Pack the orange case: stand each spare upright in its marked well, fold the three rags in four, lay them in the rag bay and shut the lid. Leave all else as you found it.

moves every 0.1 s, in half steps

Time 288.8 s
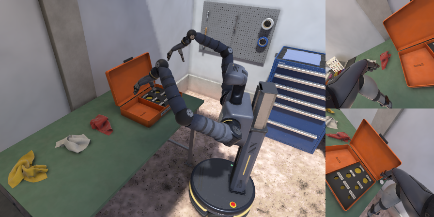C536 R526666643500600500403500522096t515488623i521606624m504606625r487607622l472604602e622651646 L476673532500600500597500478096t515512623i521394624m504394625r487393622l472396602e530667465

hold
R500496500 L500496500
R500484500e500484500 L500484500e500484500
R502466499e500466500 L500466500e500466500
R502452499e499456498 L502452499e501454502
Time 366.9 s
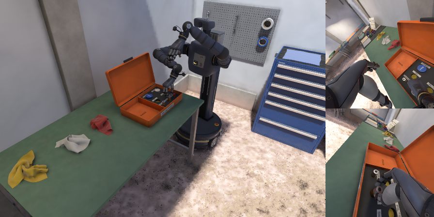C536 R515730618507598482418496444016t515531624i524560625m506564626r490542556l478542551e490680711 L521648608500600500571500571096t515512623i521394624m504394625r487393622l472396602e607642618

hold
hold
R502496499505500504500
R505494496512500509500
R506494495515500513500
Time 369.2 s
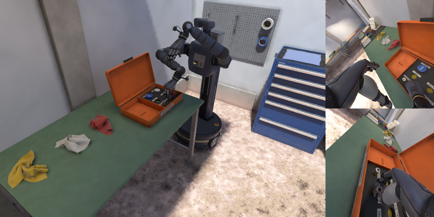C536 R516733617496600494418493443016t514531624i524560625m505564626r490542556l478542551e496679704 L521648608500600500571500571096t515512623i521394624m504394625r487393622l472396602e607642618

hold
hold
hold
R500500500t500506499i500499500m500495498
Rt500501500i500499500m500499500
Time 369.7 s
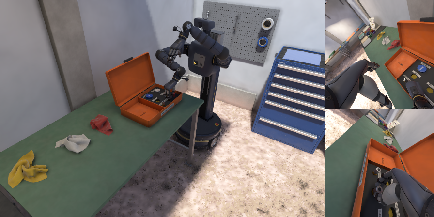C536 R516734617496600494418493443017t514530625i524560625m506564626r490542556l478542551e496680704 L521648608500600500571500571096t515512623i521394624m504394625r487393622l472396602e607642618

Rt500499500i500502500m500502500
Rt500498500i500503500m500503500
Rt500497500i500504500m500504500
Rt500493500i500508500m500506500r500499502l500499501
Ri500507500m500504499r500497503l500499504
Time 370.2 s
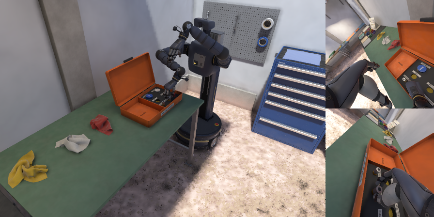C536 R516734617496600494418493443029t514525625i524567625m506571626r490542557l478541552e496680704 L521648608500600500571500571096t515512623i521394624m504394625r487393622l472396602e607642618

Rr500499506l500499503
Ri500502500m501500499r500499504l501499505
Rt501500500
Rr500500502l501499504
Rr500500502l500500502
Rr500500502l500500502
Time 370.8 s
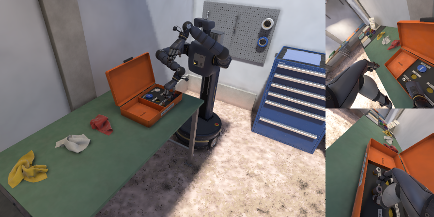C536 R516734617496600494418493443033t515523625i524570625m506571625r490540563l479539558e496680704 L521648608500600500571500571096t515512623i521394624m504394625r487393622l472396602e607642618

Rr500500502
Rr500500502
R500494500t500494500i499507500m500506500
R500482500
R500466503i500505500e500478503
R499450506e499466506
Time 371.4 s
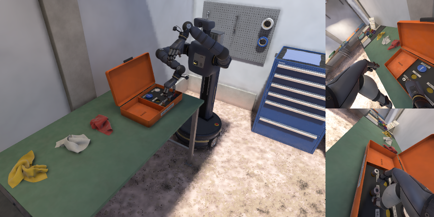C536 R516729617496600494418493443045t515517625i524577625m507577625r490540566l479539560e496677704 L521648608500600500571500571096t515512623i521394624m504394625r487393622l472396602e607642618

R502450526
R505462559503498498500
R503476586505496496500
R501486600505496496500
R502494604508496497500e455490563
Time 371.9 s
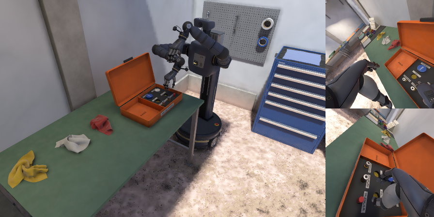C536 R517721637498600496420496441045t515517625i524577625m507577625r490540566l479539560e488672715 L521648609500600500571500571096t515512623i521394624m504394625r487393622l472396602e607642619

R505494605508496497500e459486564
R499496604506494498500e459490572
R489498604503492498500e458498583
R478500603503492498500e458502593
R468502600503492498500e461504603
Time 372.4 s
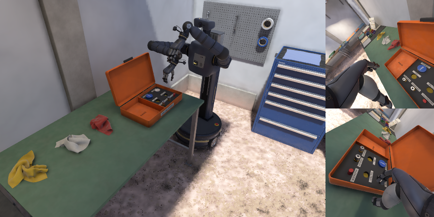C536 R514720664500600499423499436045t515517625i524577625m507577625r490540566l479539560e477670735 L521648609500600500571500571096t515512623i521394624m504394625r487393622l472396602e607642618

R466504600503490500500
R464504598503490500500
R463502599502490499500
R462504598502490499500
R452504592502492499500
